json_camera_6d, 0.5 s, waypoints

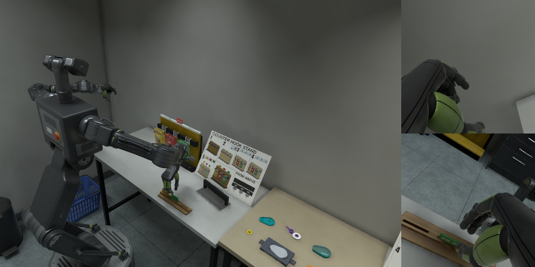R -147 304 1490, 10 93 35, -65 33 -69, 20, tips 15 30 124, 23 65 125, 6 65 125, -10 40 66, -22 39 59. L -605 -249 1884, 22 57 79, -48 77 -42, 38, tips 15 -10 124, 15 -83 126, 6 -44 74, -10 -41 66, -21 -39 59. Base. Camera 1829, 5 -88 -47
{"right": {"position": [-0.147, 0.304, 1.490], "rotation": [0.757, 0.155, -0.635, -0.645, 0.333, -0.688], "gripper": 0.020, "thumb": [0.015, 0.030, 0.124], "index": [0.023, 0.065, 0.125], "middle": [0.006, 0.065, 0.125], "ring": [-0.010, 0.040, 0.066], "little": [-0.022, 0.039, 0.059]}, "left": {"position": [-0.605, -0.249, 1.884], "rotation": [0.849, 0.288, -0.443, -0.480, 0.770, -0.419], "gripper": 0.038, "thumb": [0.015, -0.010, 0.124], "index": [0.015, -0.083, 0.126], "middle": [0.006, -0.044, 0.074], "ring": [-0.010, -0.041, 0.066], "little": [-0.021, -0.039, 0.059]}, "base": [0.000, 0.000, 0.000]}

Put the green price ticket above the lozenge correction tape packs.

{"right": {"position": [-0.145, 0.334, 1.506], "rotation": [0.754, 0.156, -0.638, -0.648, 0.332, -0.686], "gripper": 0.020, "thumb": [0.015, 0.029, 0.124], "index": [0.023, 0.065, 0.125], "middle": [0.006, 0.065, 0.125], "ring": [-0.010, 0.040, 0.065], "little": [-0.021, 0.039, 0.059]}, "left": {"position": [-0.605, -0.249, 1.884], "rotation": [0.849, 0.287, -0.444, -0.480, 0.770, -0.420], "gripper": 0.038, "thumb": [0.015, -0.010, 0.124], "index": [0.015, -0.083, 0.126], "middle": [0.006, -0.044, 0.074], "ring": [-0.010, -0.041, 0.066], "little": [-0.021, -0.039, 0.059]}, "base": [0.000, 0.000, 0.000]}
